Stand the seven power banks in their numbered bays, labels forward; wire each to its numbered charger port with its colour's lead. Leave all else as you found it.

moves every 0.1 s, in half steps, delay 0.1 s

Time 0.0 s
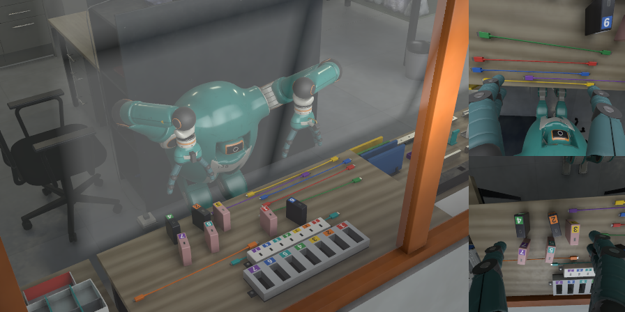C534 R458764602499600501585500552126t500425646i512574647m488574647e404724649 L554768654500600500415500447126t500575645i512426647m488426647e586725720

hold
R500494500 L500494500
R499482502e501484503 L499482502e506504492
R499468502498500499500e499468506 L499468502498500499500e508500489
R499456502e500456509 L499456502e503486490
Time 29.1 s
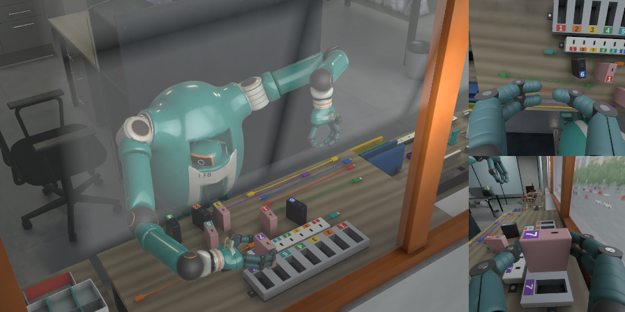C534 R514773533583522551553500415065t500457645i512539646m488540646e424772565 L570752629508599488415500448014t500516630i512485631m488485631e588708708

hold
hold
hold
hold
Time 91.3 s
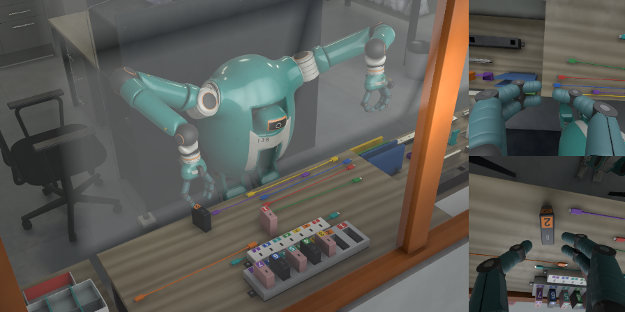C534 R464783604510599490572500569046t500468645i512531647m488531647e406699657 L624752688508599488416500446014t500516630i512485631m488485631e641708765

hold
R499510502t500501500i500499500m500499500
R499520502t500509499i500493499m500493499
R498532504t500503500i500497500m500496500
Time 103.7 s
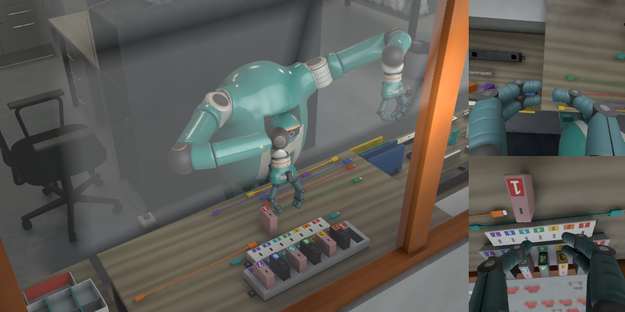C534 R533783592513597478588499548046t500468646i512531647m488531647e452737599 L635752671508599488416500446014t500516630i512485631m488485631e652708749

R449502525497502501500
R469502518
R484502510
R494500504500500500500
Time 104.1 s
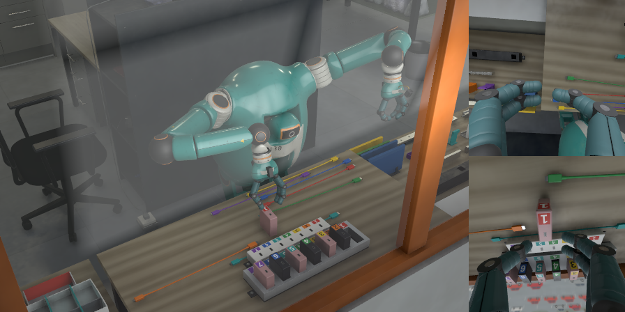C534 R521783598513596475589500546046t500468646i512531647m488531647e440732604 L635752672508599488416500446014t500516630i512485631m488485631e652707749

R498500499
hold
hold
R500508500t500503500i500497500m500498500
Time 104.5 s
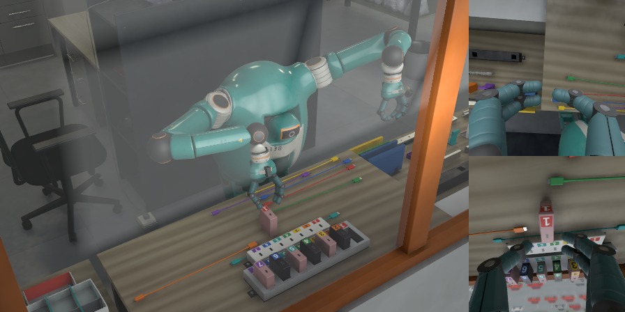C534 R520783598513596475589500546046t500468646i512531647m488531647e439732605 L635752671508599488416500446014t500516630i512485631m488485631e652707749

R500518500t500513497i500490498m500490498
R500532500500502500500t500504499i500497499m500497499
R499540502t500514496i500489497m500489498
R499540502t500496501i500502501m500502501
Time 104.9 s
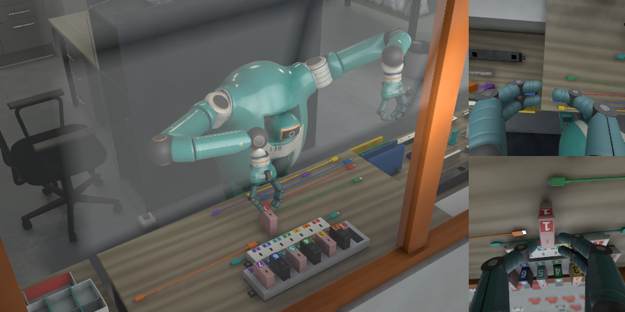C534 R520788598513596475589500546033t500476644i512525646m488526645e439734605 L635752671508599488416500446014t500516630i512485631m488485631e652707749

R502534501
R502522501
R500512500
hold
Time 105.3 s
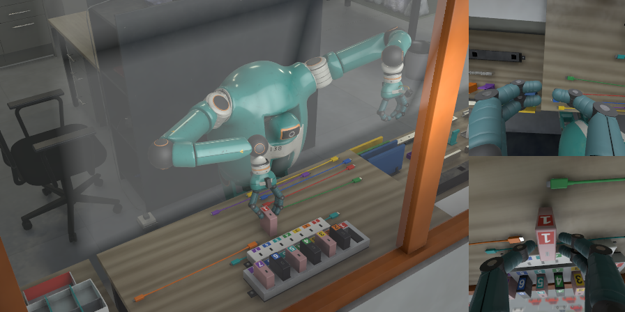C534 R520795598513596475589500546037t500473645i512526647m488527646e439737604 L635752671508599488416500446014t500516630i512485631m488485631e652707749

hold
Rt500503500i500496500m500496500
Rt500504500i500495500
Ri500495500m500496500
Rt500504500i500495500m500496500
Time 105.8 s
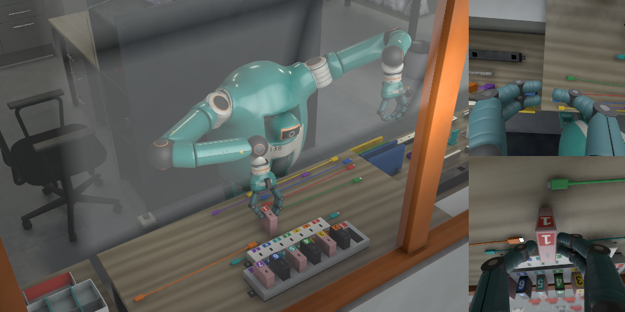C534 R520795598513596475589500546031t500475645i512523647m488524646e439738604 L635752671508599488416500446014t500516630i512485631m488485631e652707749

Rt500504500i500495500m500496500
Ri500495500m500496501
Rt500499500i500500499m500496500
Rt500505499i500495498m500496499
Rt500517494i500486495m500488495
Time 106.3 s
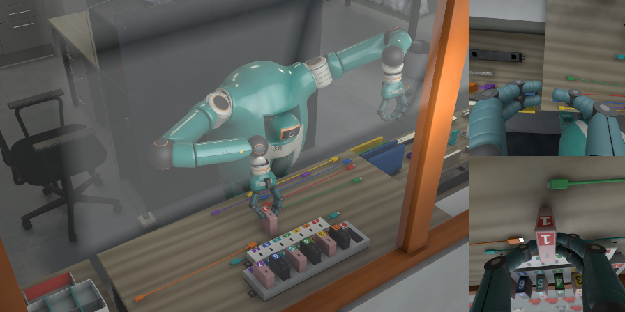C534 R520795598513596475589500546026t500477645i512520647m488520647e439738604 L635752671508599488416500446014t500516630i512485631m488485631e652707749

Rt500528487i500478492m500480492
Rt500530484i500476490m500478490
Rt500530485i500475490m500477490
hold
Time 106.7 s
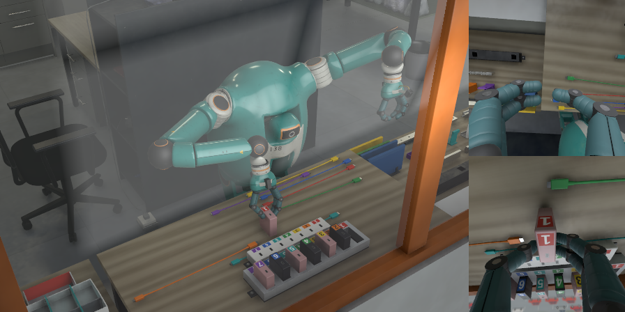C534 R520795598513596475589500546022t500480644i512519646m488519646e439738604 L635752671508599488416500446014t500516630i512485631m488485631e652707749

hold
R500490500
R500478500
R500458500
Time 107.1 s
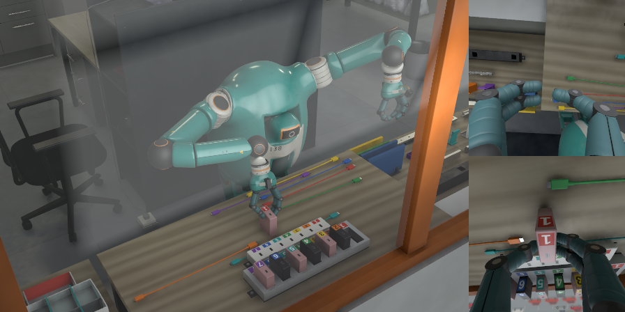C534 R520794598513596475589500546021t500480644i512519646m488519646e439737605 L635752671508599488416500446014t500516630i512485631m488485631e652707749

R502440501
R506426501
R514420498
R531430496
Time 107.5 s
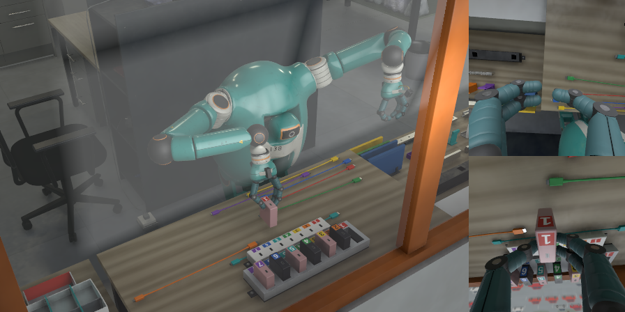C534 R521782598513596475589500546021t500480644i512519646m488519646e439732604 L635752671508599488416500446014t500516630i512485631m488485631e652707749

R551448492502498501500
R573470488502496501500
R590488487500496500500
R599498486498496499500e599508474
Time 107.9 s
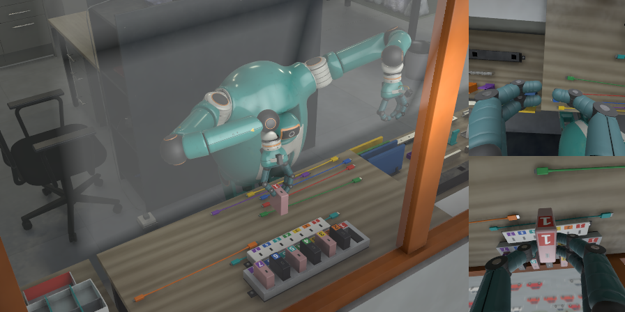C534 R534771596513596476588500547021t500480644i512519646m488519646e458732597 L635752671508599488416500446014t500516630i512485631m488485631e652707749

R600500484500496500500
R602500485501496498500
R602502485499496497500
R601504487498496499500
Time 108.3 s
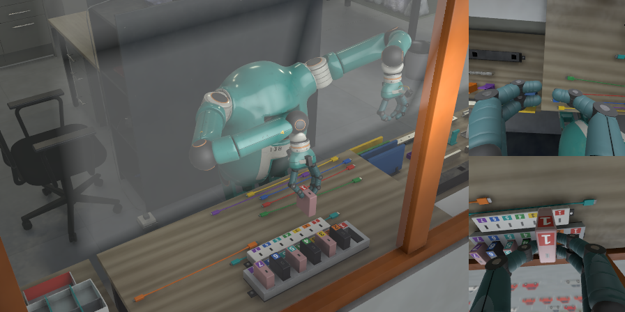C534 R554771593513596477587500550021t500480644i512519646m488519646e475733595 L635752671508599488416500446014t500516630i512485631m488485631e652708749

R597502487498496499500
R582500488498496499500
R566500489499496497500
R544500493
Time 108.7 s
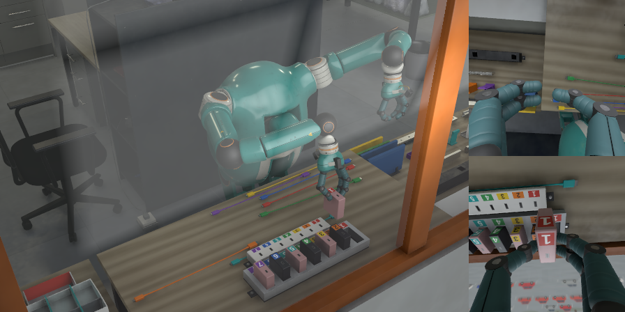C534 R577772590514596477585500552021t500480644i512519646m488519646e498734597 L635752671508599488416500446014t500516630i512485631m488485631e652708749

R524500497
R512498499
R503498499
hold
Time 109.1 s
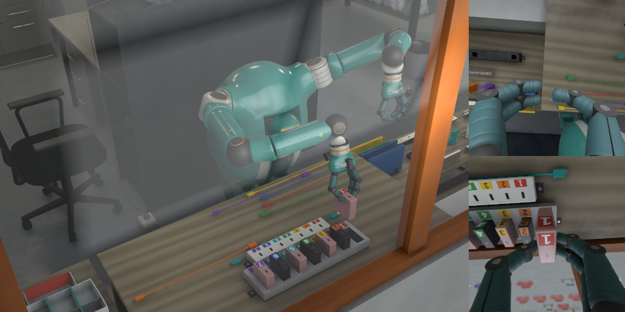C534 R582772589515596477585500553021t500480644i512519646m488519646e501734598 L635752671508599488416500446014t500516630i512485631m488485631e652708749

hold
hold
R504506493
R508516484500498500500
R516530472
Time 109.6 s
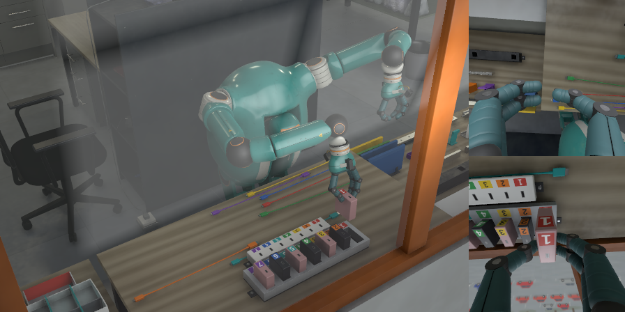C534 R582772588515596477585500553021t500480644i512519646m488519646e501734598 L635752671508599488416500446014t500516630i512485631m488485631e652708749

R523540464501498498500
R522548466
R516548472
R510544485
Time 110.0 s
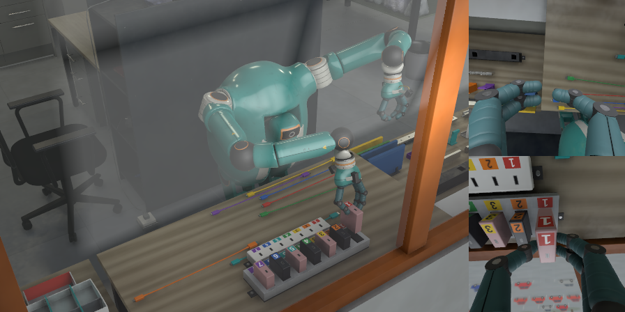C534 R586781582516596478584499554021t500480644i512519646m488519646e503738599 L635752671508599488416500446014t500516630i512485631m488485631e652708749

R503542495
R500538500
R499534502
R499524502
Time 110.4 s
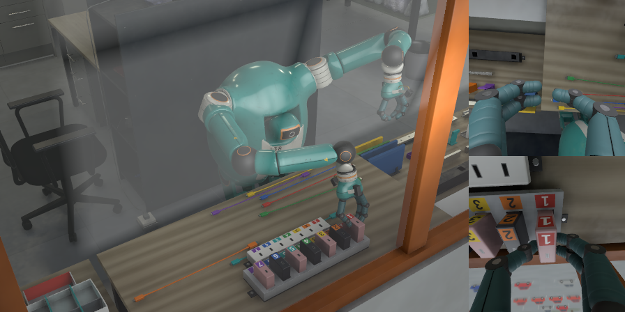C534 R587791579516596477584499554021t500480644i512519646m488519646e504743599 L635752671508599488416500446014t500516630i512485631m488485631e652708749

R500512500
R500504500
hold
R499504502500500500500
hold
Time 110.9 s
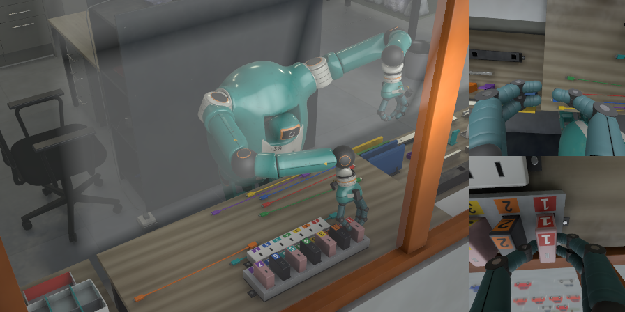C534 R587794580516596477584499554021t500480644i512519646m488519646e504745599 L635752671508599488416500446014t500516630i512485631m488485631e652708749

R498504499t500522491i500481493m500482493
Rt500508497i500493498m500493498 L501500498
Rt500499500i500501500m500501500
Rt500498500i500502500m500502500 L501500498
Rt500497500i500503500m500503500
R500502500t500496500i500504500m500504500
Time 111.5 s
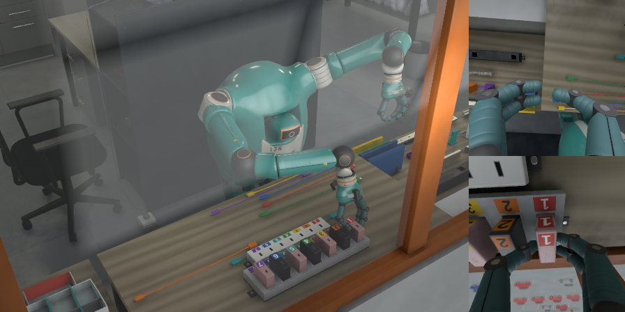C534 R587794579517596477584498554026t500478645i512521647m488521647e504745599 L636752671508599488416500446014t500516630i512485631m488485631e652708748

Rt500495501i500505500m500505500 Lt500504500i500496500m500496500
R500494500 L493502492t500512500i500488500m500488500
R500490500m500502500 L482508482501500503500t500519503i500480505m500480505
R500478500 L465514467t500518507i500482507m500482507
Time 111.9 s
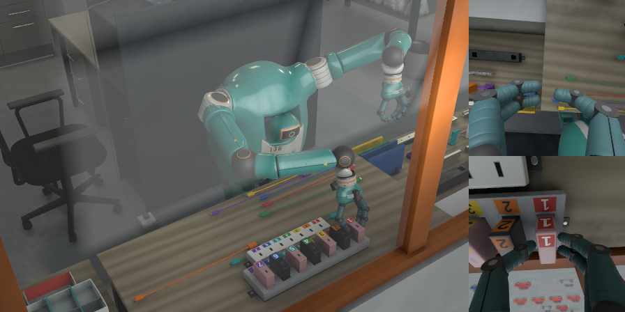C534 R587794580516596477584499554036t500473645i512526647m488526647e504745599 L634753670508599488416500446028t500523630i512478631m488478631e652708746

R496468498e496476498 L449520451500500504500t500511506
R480456499501496498500 L432526436501500507500t500505503
R462452501501490498500t500496500i500504500m500504500 L420532423501500507500
R437454499502486496500t500495500m500505500 L409538415501502507500i500499500m500499500e481502384
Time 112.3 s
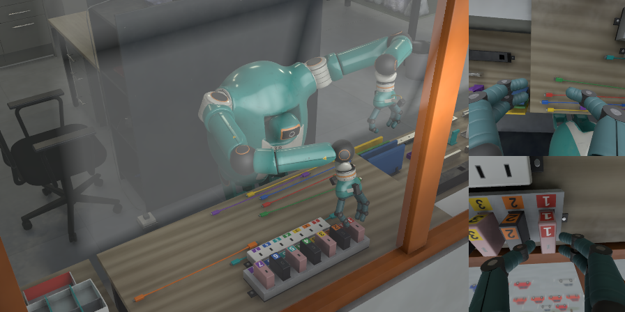C534 R586787580517596477583498555036t500473645i512527647m488526647e502741598 L624757660504599488416497446056t500537636i512464637m488464637e652708734

R415458499505482496500m500504500 L406536411501502507500
R393468499505476496500 L406534411500500509500
R377478500505472496500 L405538413500500509500
R372480500505472494500 L407536414501500507500
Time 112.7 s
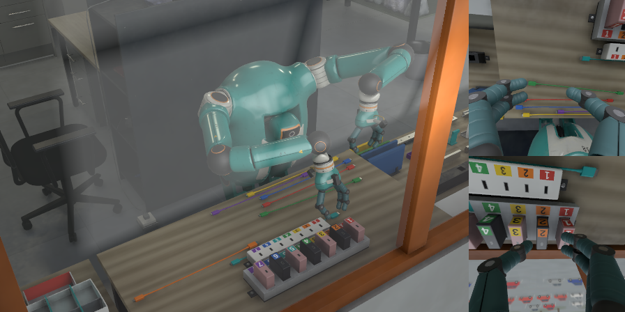C534 R568778580523596482575494566045t500468645i512530647m488531647e482738595 L604765641498599490416493446057t500538636i512463637m488463637e647710709

R372480500505472494500 L409534415500500509500e442518403
R372482500505472494500 L409536415498500508500e434520410
R374482501505472494500 L410536416498502508500e427526413
R375478499503472495500 L415538420498502508500
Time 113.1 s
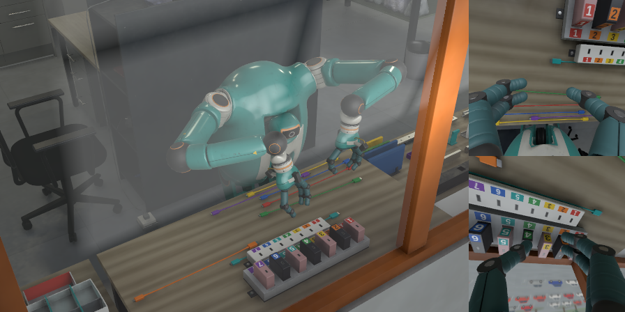C534 R536773580532595493556488582045t500468645i512531647m488531647e443734602 L581774620492599491416488446058t500538636i512463637m488463637e629716681

R375482499505472496500e390452570 L423550427501500507500
R372480500505470494500e403434580 L436556440499500506500
R372482500505470494500 L453564456
R378480501503472495500 L475564474499500502500
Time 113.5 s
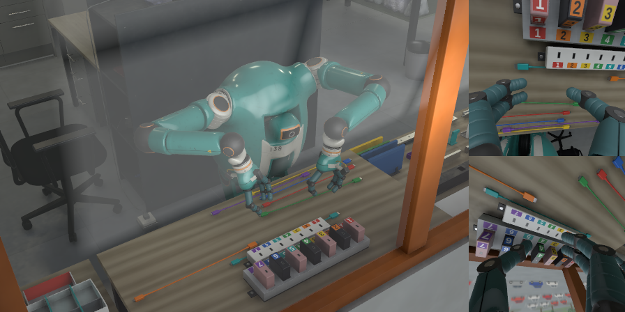C534 R512770580536593502539483590045t500468645i512531647m488531647e426725615 L566784606487599491417484447058t500538636i512463637m488463637e618722671

R382480498503472495500 L488560487
R399484500505476496500 L497544496
R420488499504480497500 L500526500
R445492501501486498500 L500510500
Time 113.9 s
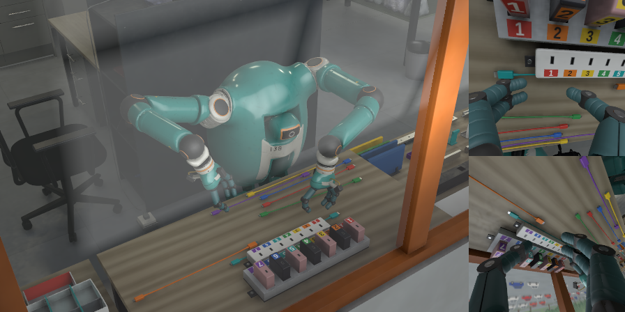C534 R487766580539591512520479596045t500468645i512531647m488531647e416709631 L562796602486599491417484447058t500538636i512463637m488463637e613730667

R468496501501492498500 L500504500
R484498501
hold
hold
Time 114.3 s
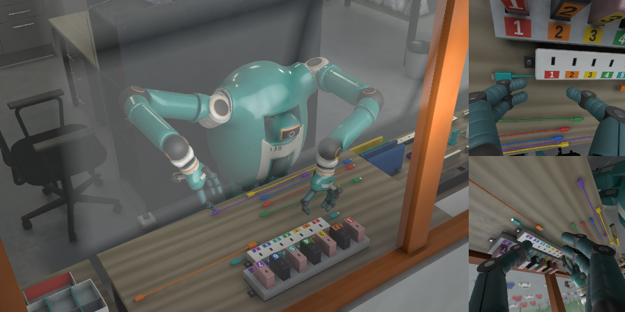C534 R478764580540590515513478597045t500468645i512531647m488531647e416706635 L562797602486599491417484447058t500538636i512463637m488463637e613731667

hold
R502504496499502502500
R505508491499506502500
R506516483498512504500
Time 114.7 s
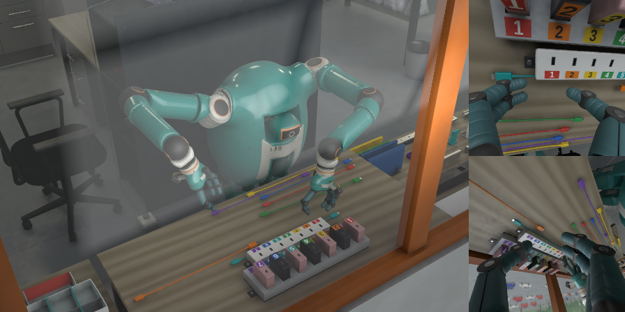C534 R478765580539591515514478597045t500468645i512531647m488531647e416706635 L562797602486599491417484447058t500538636i512463637m488463637e613731667

R509524478497520505500
R513532471496526507500
R514538464495530506500
R514540460495534506500
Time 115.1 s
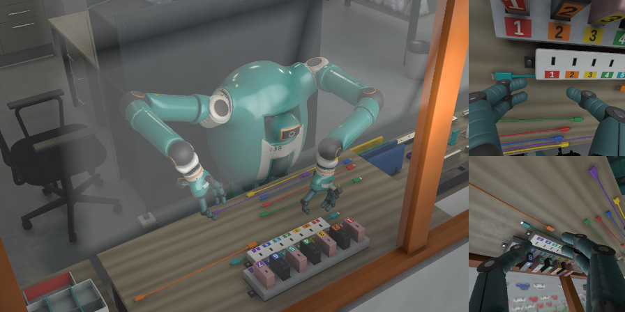C534 R480771574537593506531481593045t500468645i512531647m488531647e416709632 L562797602486599491417484447058t500538636i512463637m488463637e613731667

R516540459494534508500
R516542459494534508500
R516542459494536508500
R516542459494536508500
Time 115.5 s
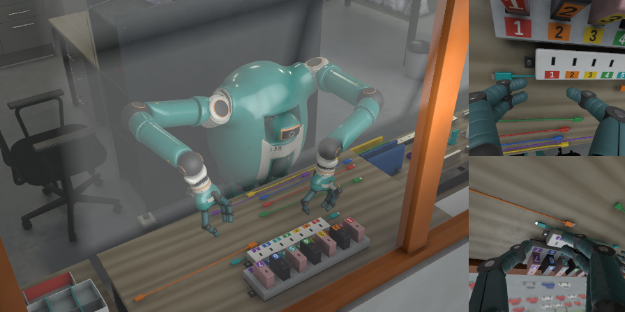C534 R484780565531595493555488583045t500468645i512531647m488531647e418715627 L562797602486599491417484447058t500538636i512463637m488463637e613731667

R516542459494534508500
R516540459495534509500
R516538461495534509500
R513534466495528506500
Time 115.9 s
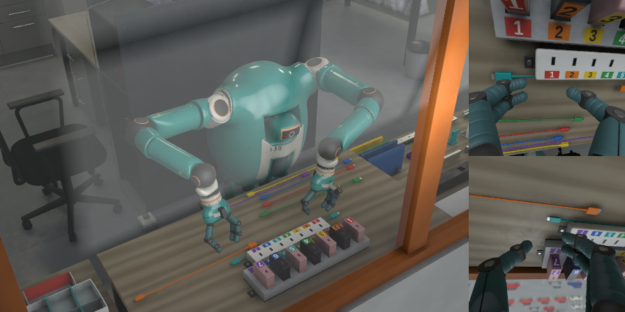C534 R487789555522596483575495566045t500468645i512531647m488531647e421726619 L562797602486599491417484447058t500538636i512463637m488463637e613731667

R511528474495522504500
R506518483498516504500
R503510490498510504500
R502506496
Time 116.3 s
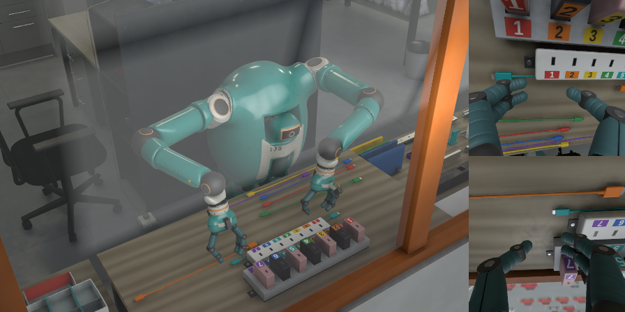C534 R489795550515596477585500553045t500468645i512531647m488531647e425733614 L562797602486599491417484447058t500538636i512463637m488463637e613731667

hold
R500500500
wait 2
R502518501 L501510503500504500500
R504536500e505508496 L500524504500508500500
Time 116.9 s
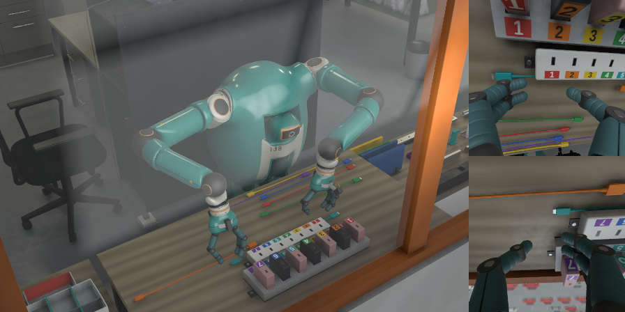C534 R489795550514596477585500553045t500468645i512531647m488531647e426733614 L562797602486599491417484447058t500538636i512463637m488463637e613731667

R504552500 L502538505500512500500
R505554498 L502542505500514500500
R502546501 L502536505500510500500
R499524502 L502526501
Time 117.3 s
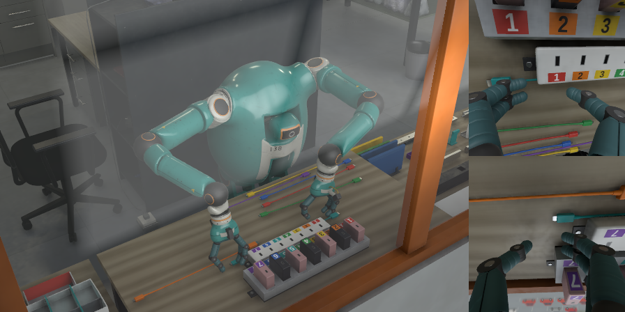C534 R490805550514596477585500553045t500468645i512531647m488531647e427737612 L562805604486599492413484454058t500538636i512463637m488463637e614735667

R496508507 L500520500
R492504512 L499518502
R490500515 L500514500
R490498515 L500510500
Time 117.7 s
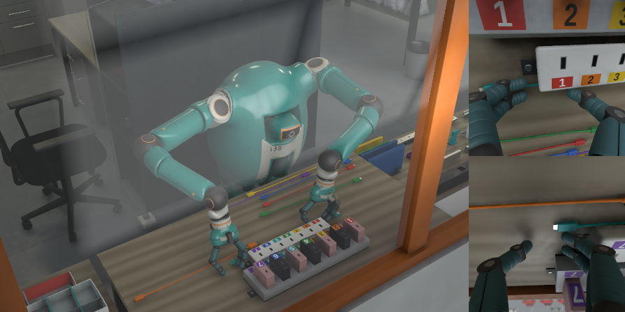C534 R489809552515596477585500553045t500468645i512530647m488531647e425737614 L563810604485599493412484455058t500538636i512463637m488463637e614738667

R494492508i500501500 L500506500
R499480502
R500456500
R500438500
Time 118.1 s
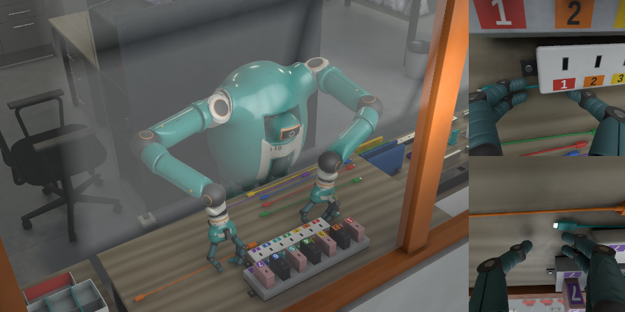C534 R488805553514596477585500553046t500468645i512531647m488531647e424733615 L563811604486599493412484455057t500538636i512464637m488464637e613738667

R499442502 L500504500499502502500
R499454502
R500476500 Lm500499501
R500492500 Li500499501
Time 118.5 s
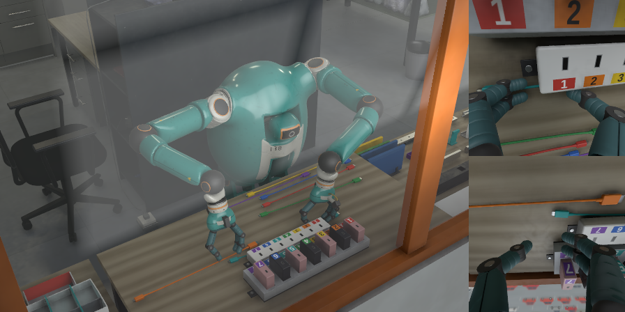C534 R488794554514596477585500553046t500468645i512531647m488531647e423730616 L563811604485599493412484456057t500538636i512463637m488464637e614738667

hold
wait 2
L502502501m500498501
L505500503
L513500509i500498501
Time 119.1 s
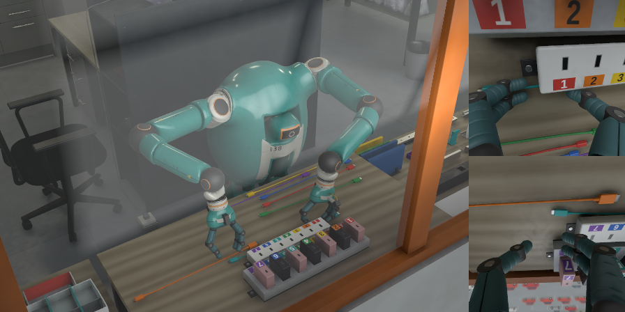C534 R488794554514596477585500553046t500468645i512531647m488531647e423730616 L563810604485599493412484456057t500538636i512464637m488464637e614738668

L524498515
L533498519
L536500523
L540500527i500500499m500501500
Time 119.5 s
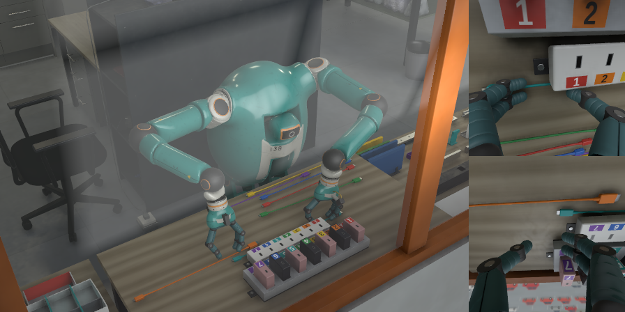C534 R488793554515596477585500553046t500468645i512531647m488531647e423729616 L568810607485599492412483456058t500538636i512462638m488462638e621737672

L545500530
L552500538
L559500546
L567502550
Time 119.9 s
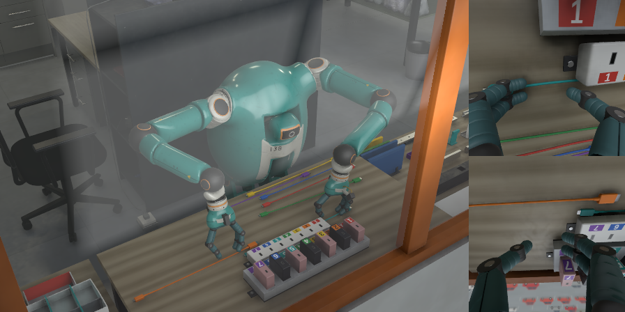C534 R488793554515596477585500553046t500468645i512531647m488531647e423729616 L579810615485599492412483456058t500538636i512463637m488463638e632736680

L567502550
L566500552m500500499e550486557
L560498549
L544488536i500500501
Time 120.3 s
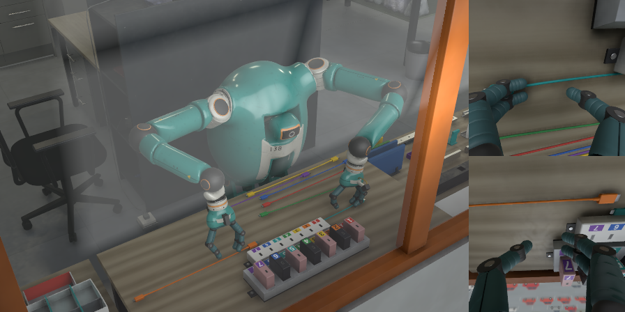C534 R488794554515596477585500553046t500468645i512531647m488531647e423730616 L594810627485599492412483456057t500538636i512463637m488463637e643734693

L525474522
L510452507
L500436500
L496442498
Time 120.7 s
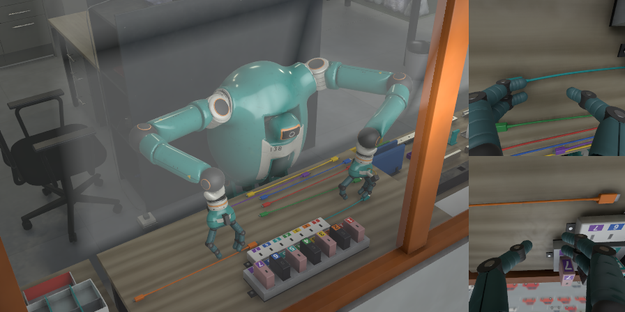C534 R488793554515596477585500553046t500468645i512531647m488531647e423729616 L598804631485599492412483456058t500538636i512463638m488463637e646731697

L498460499
L500480500
hold
hold
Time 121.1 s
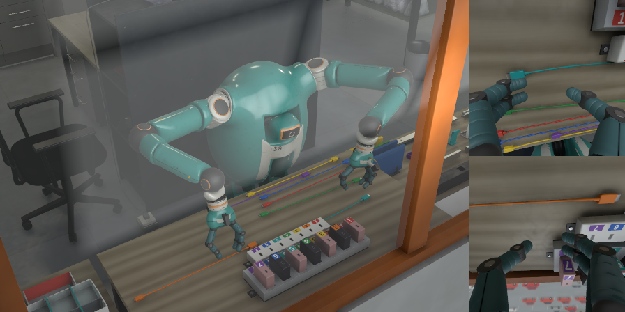C534 R488793554514596477585500553046t500468645i512531647m488531647e423730616 L598795631485599492412483456058t500538636i512463638m488463637e645726698

hold
R505496507501496498500 L498498504500504500500t500493495i500508493m500508494
R511490517501492498500 L496496507501512498500t500488494i500512493m500512494
R521482533502484496500 L493490514499522497500i500511494m500511495
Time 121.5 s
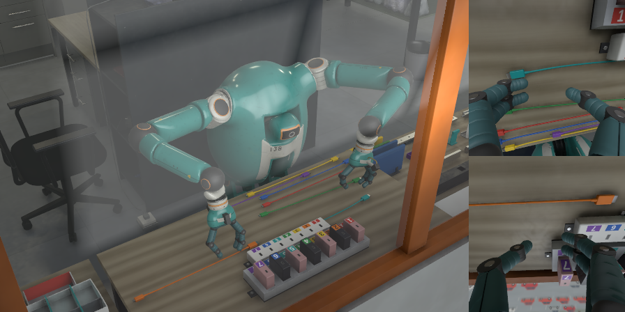C534 R489793555516596477584499555046t500468645i512531647m488531647e423729616 L598794631485599493411483458050t500534634i512467634m488467634e645726698

R533474550503478495500 L488486523497534496500i500509498m500509498
R544466567505470494500 L485480533498544495500t500497499i500512499m500512499
R553458581506462492500 L483478538499552493500i500505500m500505500e500480509
R558454588507460490500 L482478540499556493500t500495500i500505500m500505500e500478509
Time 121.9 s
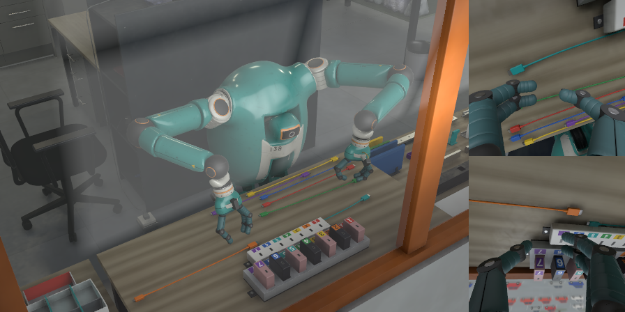C534 R497786567523596484571494570046t500468645i512531647m488531647e422726618 L595791637487599495402486485028t500526629i512480631m488480631e646724699

R560452589508460488500 L482476540499556493500t500495500i500504500m500504500
R560456589507458490500 L484478541499556493500
R561452587507458490500 L483474538499556493500t500496500
R559454586507458490500e520508479 L482476540499558493500t500496500i500501500m500501500
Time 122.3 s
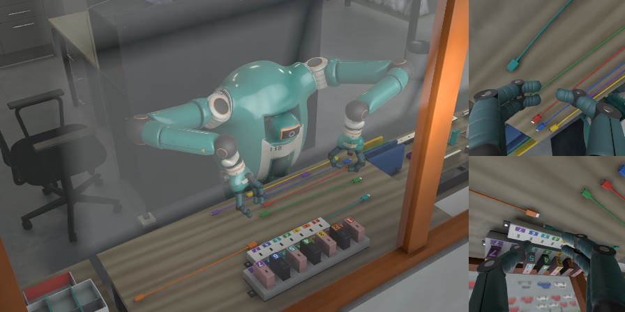C534 R510776587534594497546486588046t500468645i512531647m488531647e422723619 L591785646492600499404492528019t500521630i512485631m488485631e646720701

R555458582507462490500e523512476 L482478540499556493500t500496500
R549464572506468492500e524516474 L482478540499556493500t500498498i500502499m500502499
R540470559505474494500e526514475 L483482538499554493500t500498500i500499500m500499500
R526478536505482496500 L485498530500546496500t500499500i500499500m500499500
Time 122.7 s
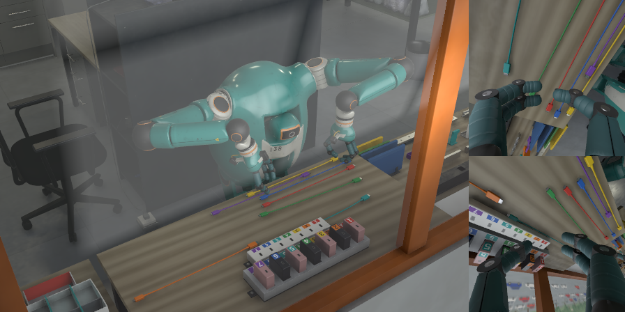C534 R522767605538592511519480596046t500468645i512531647m488531647e427726614 L587780655497600500425498566014t500517629i512486630m488486630e646717702

R516490522504488497500 L489522526500536496500i500499500m500499500
R507496508 L493552519499524497500
R501498503 L495572511500514500500
L498576504500508500500e502538487
